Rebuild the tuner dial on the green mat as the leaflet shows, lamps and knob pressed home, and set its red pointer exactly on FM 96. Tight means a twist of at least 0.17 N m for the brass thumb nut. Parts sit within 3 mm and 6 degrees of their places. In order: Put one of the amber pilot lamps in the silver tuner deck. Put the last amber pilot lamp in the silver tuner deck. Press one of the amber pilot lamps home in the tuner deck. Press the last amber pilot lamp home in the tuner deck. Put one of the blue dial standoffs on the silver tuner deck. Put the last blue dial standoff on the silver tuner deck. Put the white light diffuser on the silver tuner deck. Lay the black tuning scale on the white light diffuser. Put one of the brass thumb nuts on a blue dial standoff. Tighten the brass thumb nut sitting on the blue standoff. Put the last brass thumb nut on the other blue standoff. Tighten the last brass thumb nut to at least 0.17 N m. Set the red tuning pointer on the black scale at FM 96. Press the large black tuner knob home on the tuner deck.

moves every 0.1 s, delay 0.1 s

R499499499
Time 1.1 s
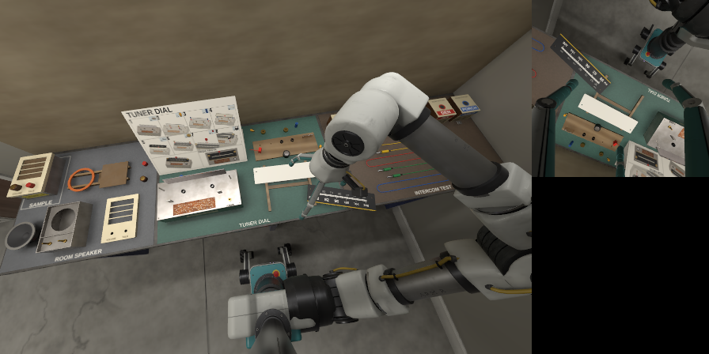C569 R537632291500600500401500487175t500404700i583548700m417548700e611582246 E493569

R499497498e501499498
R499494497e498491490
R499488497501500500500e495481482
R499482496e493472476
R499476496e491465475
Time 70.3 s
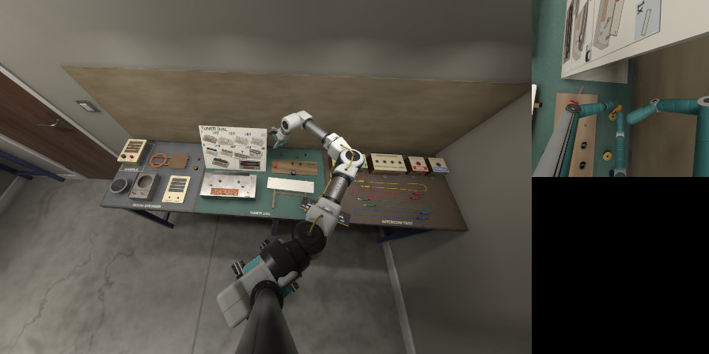C563 R519743433483596522562493578014t500489700i514508646m489506700e590663350 E465562

R517490453491563491500
R517499453495564491500
R515511457498564490500
R513522462502564489500
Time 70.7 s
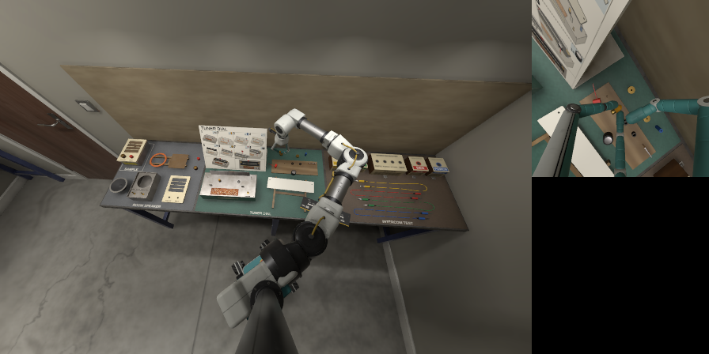C563 R526741419507598518597489522014t500489700i514508646m489506700e590661350 E465562

R509534469505563489500
R507543474509562488500
R505547479511558488500
R505546481512553488500
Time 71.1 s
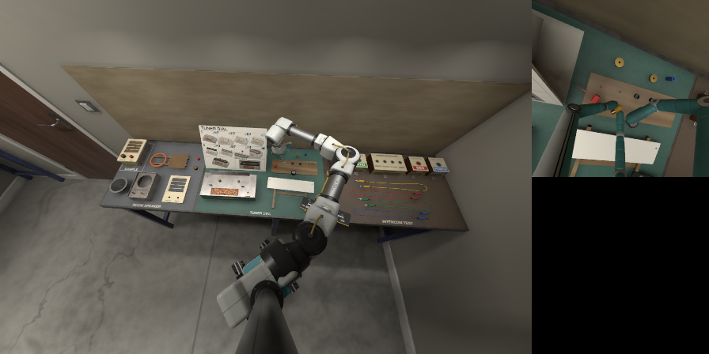C563 R531753410530595512587478456014t500489700i514508646m489506700e583665354 E465562

R503540485511541490500e471516513
R503533489509529493500
R502523493506517496500
R501515496
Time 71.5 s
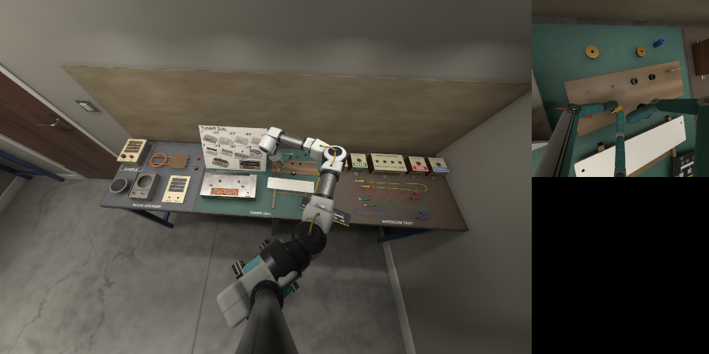C563 R533765406542590508562478425014t500489700i514508646m489506700e575669357 E465562

R500508497
hold
hold
hold
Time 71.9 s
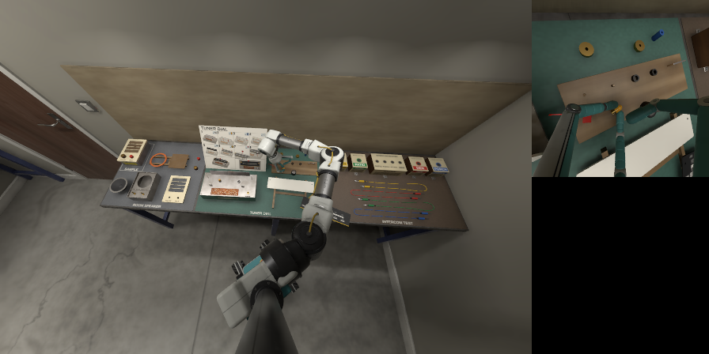C563 R533768406543590508560478423014t500489700i514508646m489506700e574670358 E465562

R500499499
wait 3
Rt500498499m498501500
Rm498501499
hold
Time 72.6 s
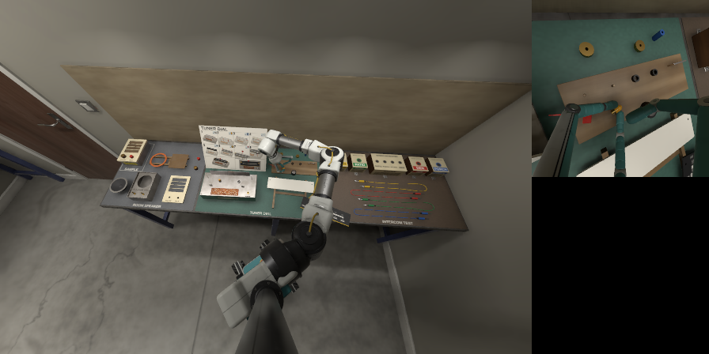C563 R533768406543590508560478423016t500487699i514508646m487507700e574670358 E465562

Rt500496500m497502500
Rt500495501
hold
Rt500499501
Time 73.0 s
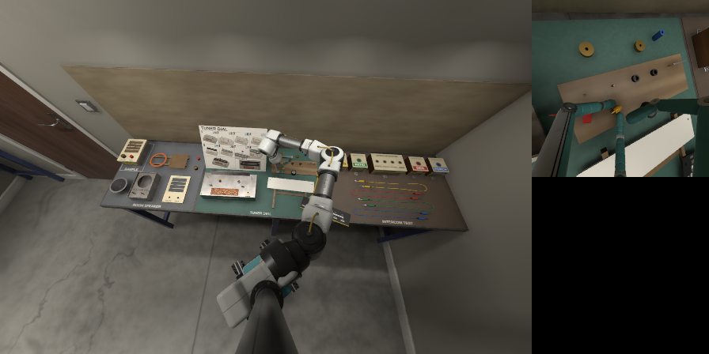C563 R533768406543590508560478423022t500482699i514508646m485508700e574670358 E465562

hold
hold
Rt500502500m502499500
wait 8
R499497498
R499496498
R500494499500500501500
R501492499500500503500
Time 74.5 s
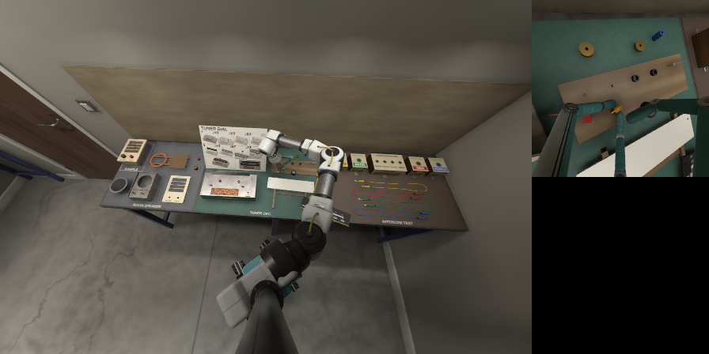C563 R533767406543590508560478423019t500484700i514508646m487507700e575670358 E465562

R502490499499500508500
R503490499498500513500
R505490499496500520500
R506491499496501525500
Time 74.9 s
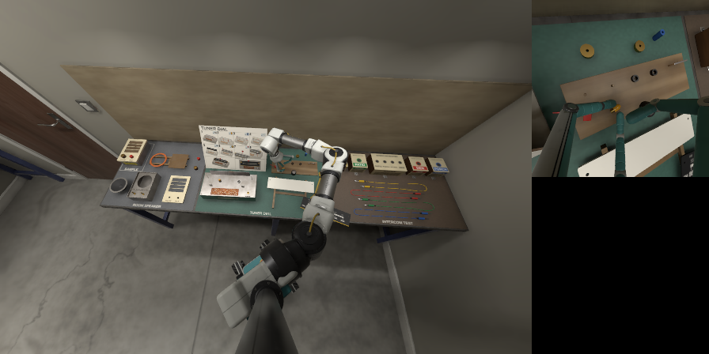C563 R533765406534594507562483423019t500484700i514508646m487507700e582669355 E465562

R508492499495501528500
R508492500496501530500
R508492500496501530500
R508492501496501530500
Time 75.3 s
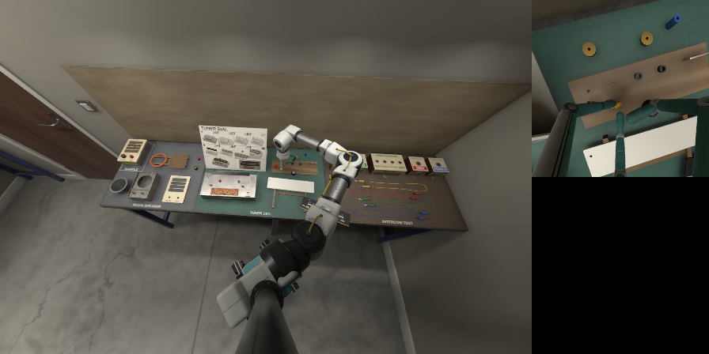C562 R533764406505600501564497424019t500484700i514508646m487507700e595667346 E465562

R508493500495501530500
R508494500495501531500
R508495501495501530500
R508495501496501529500
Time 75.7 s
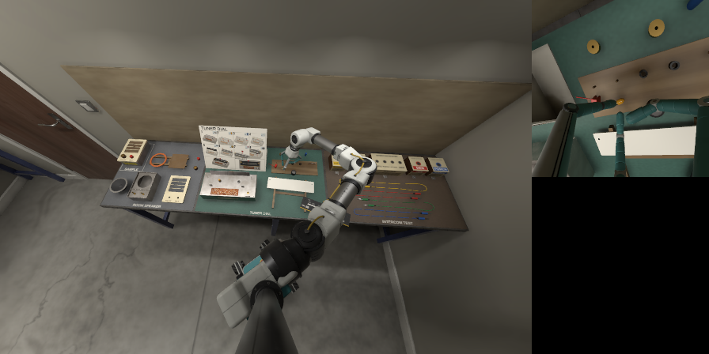C562 R533762405473596494562513423019t500484700i514508646m487507700e603666338 E465562

R506497501497501525500
R505500501498501520500
R503503500499501513500
R501505500
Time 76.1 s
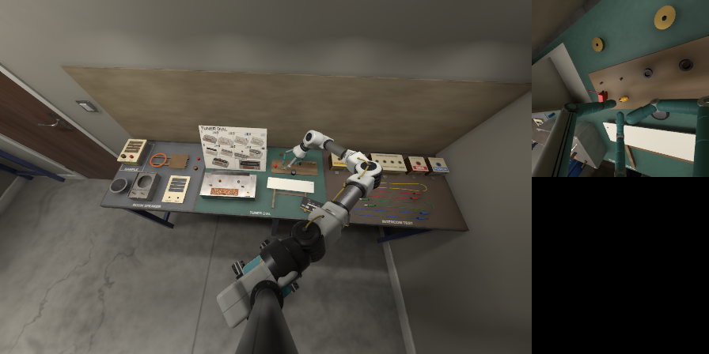C562 R533761406449585491556526422019t500484700i514508646m487507700e606666336 E465562

R500505499500500504500
R499504498
hold
hold
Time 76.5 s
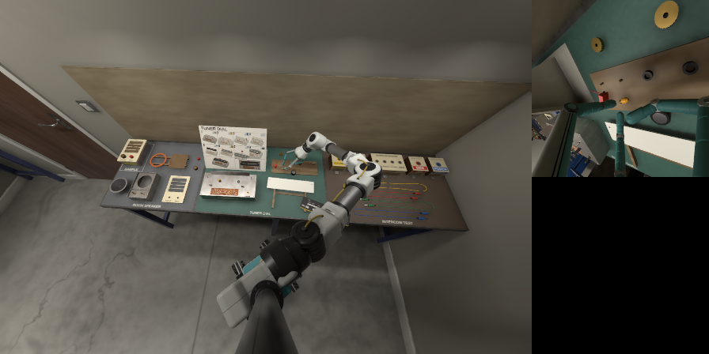C563 R533763406445583491555528421019t500484700i514508646m487507700e606667336 E465562

R499499498
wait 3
R499503499
R499508499500499499500
R499514499
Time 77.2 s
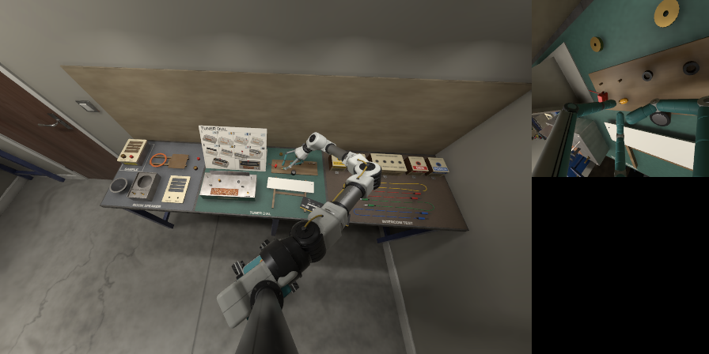C562 R533764406445583491555528421019t500484700i514508646m487507700e605667336 E465562

R499516499
R499514499500499500500
R500509499
hold
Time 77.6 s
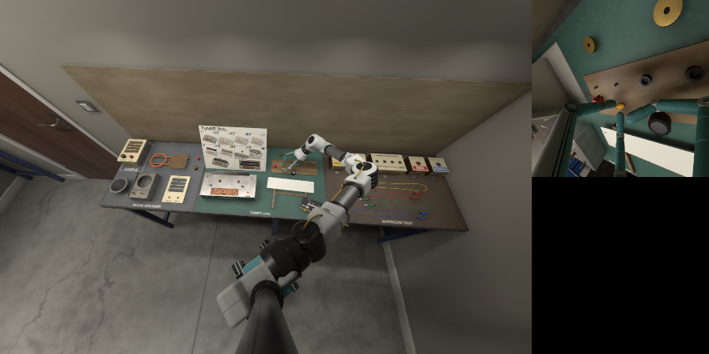C563 R533768406445583490556528422019t500484700i514508646m487507700e604669337 E465562

R499501498
hold
hold
hold
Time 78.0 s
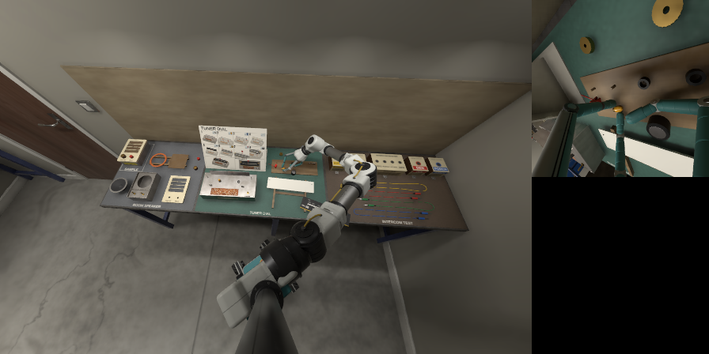C563 R533770406445583490556528422019t500484700i514508646m487507700e603670338 E465562

Rt500503500m503499500
hold
Rt500503500m503498500
Rt500503500m503498500
Rt500504499m503498500
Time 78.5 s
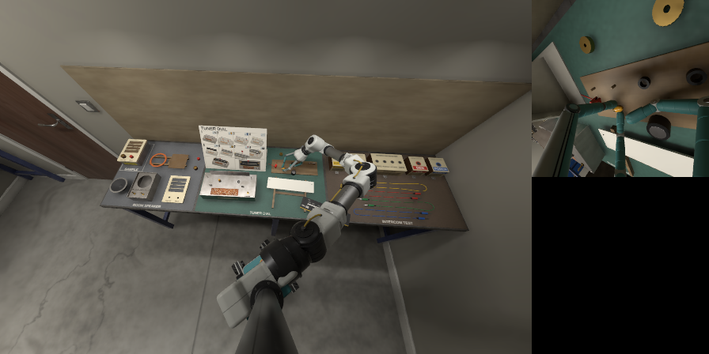C562 R533770406445583490556528422016t500487700i514508646m488507700e604670338 E465562

Rt500505499m504498499
Rm505497498
Rt500504499
hold
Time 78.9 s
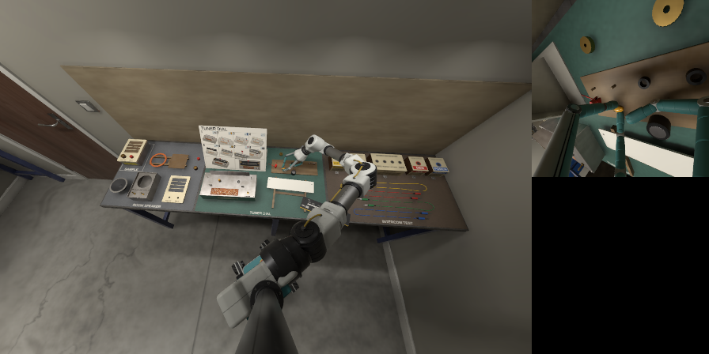C562 R533770406445583490556528422015t500489700i514508646m489507700e604670338 E465562

Rm505496498
Rm504496498
Rt500503499m504495498
hold
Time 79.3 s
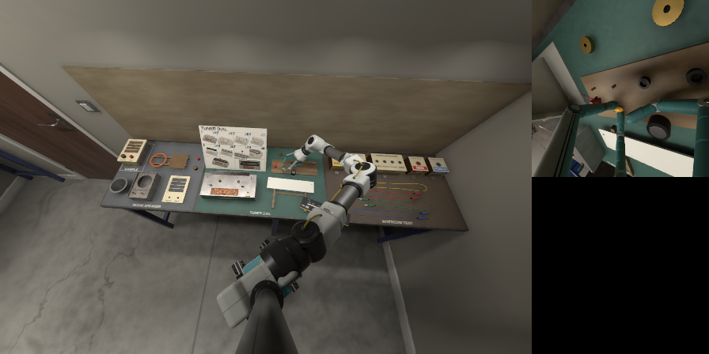C562 R533770406445583490556528422014t500489700i514508646m489507700e604670338 E465562

hold
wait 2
R499499499
hold
hold
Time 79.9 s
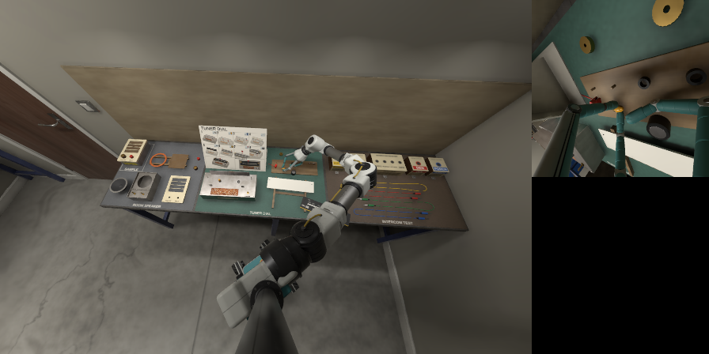C562 R533770406445583490556528422014t500489700i514508646m489507700e603670338 E465562

R499495499
R499491499
R499488499
R500487498
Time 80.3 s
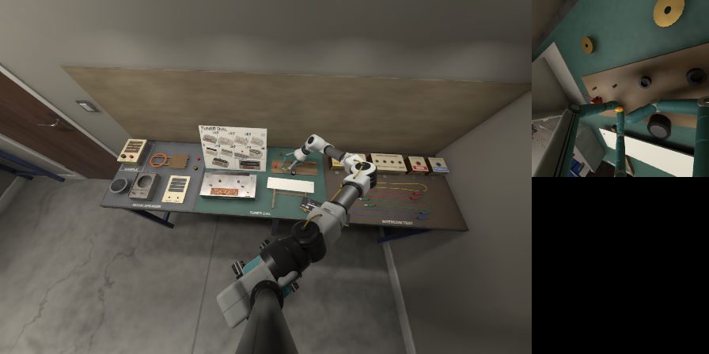C563 R533768406445583490556528422014t500489700i514508646m489507700e604669337 E465562

R500489498
hold
hold
hold
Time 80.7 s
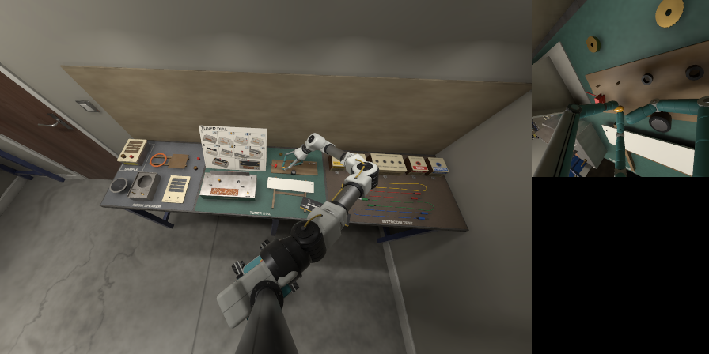C562 R533766406445583490556528422014t500489700i514508646m489507700e604668337 E465562

hold
R500497499
R499495498
R497492497502498500500
R493487493505495500500
R484481485513488501500
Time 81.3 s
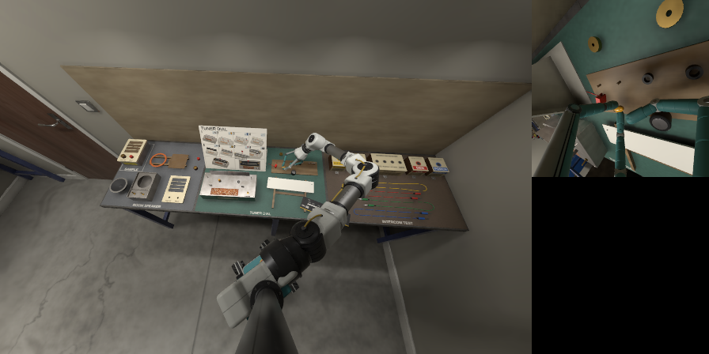C563 R533765406445583490557528423014t500489700i514508646m489507700e605668336 E465562

R474476475521481502500
R462470465531472502500
R452466456538465502500
R445464451543460500500
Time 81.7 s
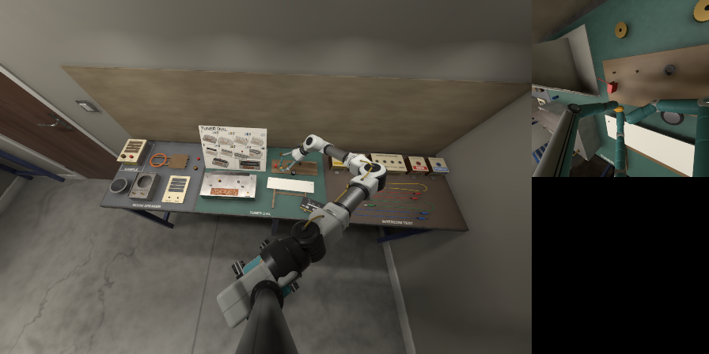C563 R524758399445584498571545446014t500489700i514508646m489507700e611661330 E465562

R442464449546458498500
R440466449546458495500
R438470450546458493500
R435478453545459490500
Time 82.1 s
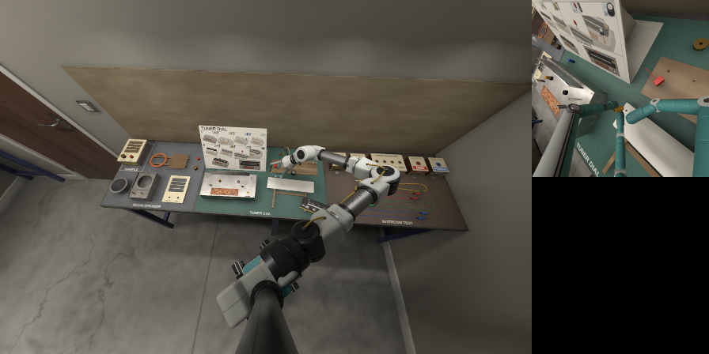C562 R507747385445582515583555508014t500489700i514508646m489507700e614657326 E465562

R432486457545459488500
R429492464545460486500
R428496471545461484500e459528545
R428497483545464482500
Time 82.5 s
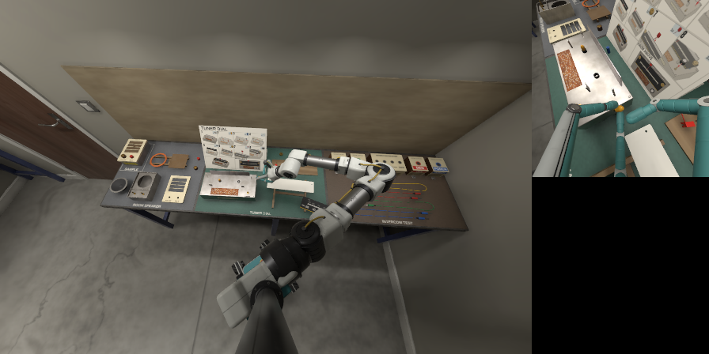C562 R486743373445578530572526565014t500489700i514508646m489507700e607663336 E465562

R430497494543467481500
R439500503537472482500
R451503506530478485500
R468506505520486490500
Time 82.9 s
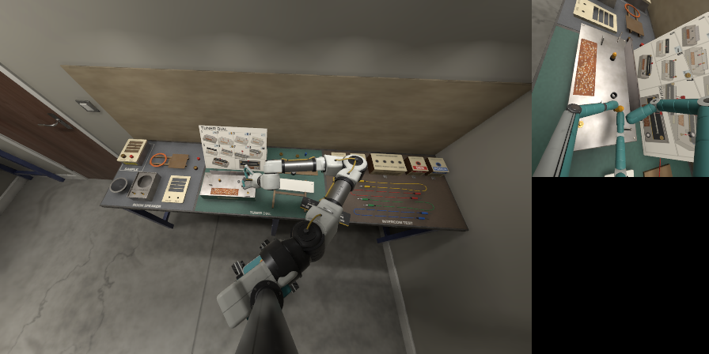C562 R465743371447572544544479588014t500489700i514508646m489507700e588672350 E465562

R482507503512492494500
R493507501
R498506499
R500504499
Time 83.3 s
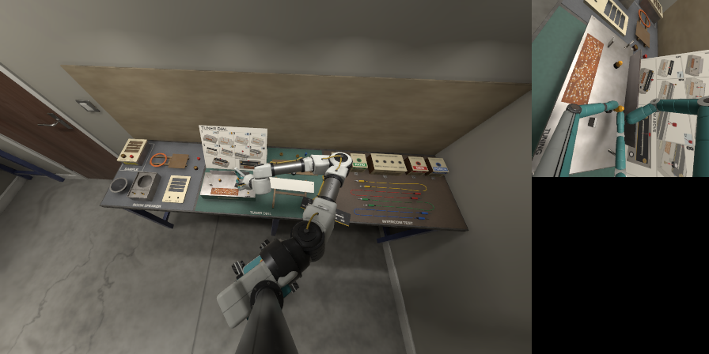C562 R459745373447570549533464587014t500489700i514508646m489507700e583675353 E465562

hold
hold
hold
hold
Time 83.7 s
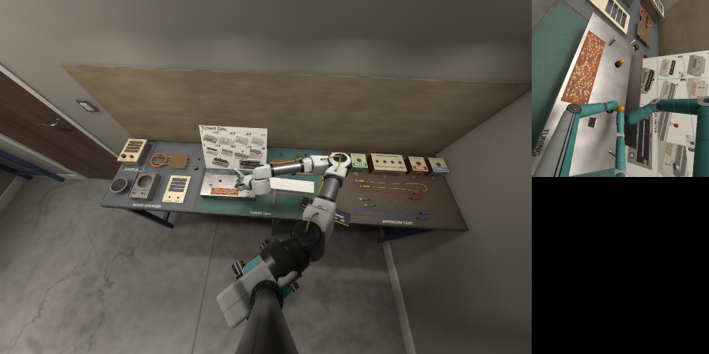C562 R459746373447569549533464587014t500489700i514508646m489507700e583675353 E465562

R499501498
R499503498
R499505497
R499506497
R499505497
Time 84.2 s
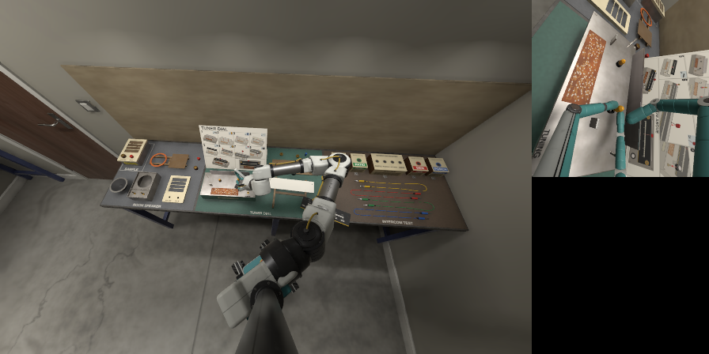C562 R459748373447570549533464587014t500489700i514508646m489507700e582676353 E465562

R500505498
R500504498
R500503498
R500502498
